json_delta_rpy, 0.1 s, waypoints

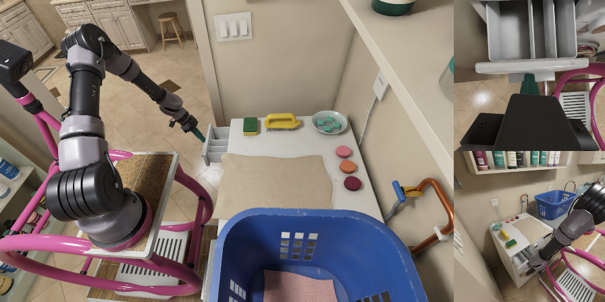R 345 428 804, 42 -6 -90, -14 -99 0, 0. Camera 653 -345 1639, -16 63 -76, 99 9 -13

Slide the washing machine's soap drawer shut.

{"arm": {"position": {"x": 58.5, "y": 1.2, "z": -0.6}, "rotation": {"roll": 0.0, "pitch": 0.4, "yaw": 0.0}}}
